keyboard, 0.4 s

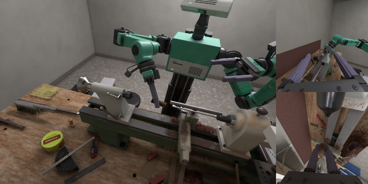R 103 365 366, 33 75 -57, 23 52 82, 20. L 307 214 400, -99 7 -12, -13 -17 98, 80. Camera 660, 4 64 77, 100 -7 0

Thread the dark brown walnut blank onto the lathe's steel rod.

R> d19 r4 s3 x10
